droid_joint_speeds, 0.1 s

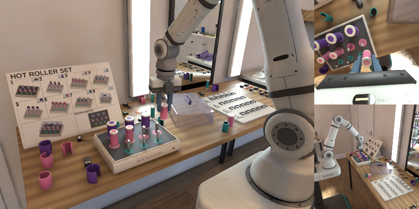R joints -8 19 120 0 40 24, 493 57 167, 1 0 -100, -28 -96 0, 28. Torso joints 489. Base. Camera -124 524 533, 74 -52 -41, -56 -83 3

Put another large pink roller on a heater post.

[-0.32, 0.15, -0.30, -0.02, 0.16, -0.29, 0.83, 0.000, 0.000, 0.000, 0.00]
